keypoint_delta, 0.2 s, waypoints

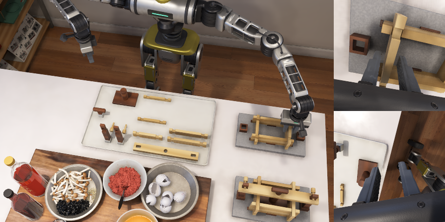R -396 1209 1009, 0 100 0, -26 0 96, 32. L 472 1350 692, 1 100 0, -98 1 19, 28. Base. Camera 1432, -4 86 51, 100 4 0

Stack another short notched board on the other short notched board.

R500500500 L494472500500499500500499499 B500500500
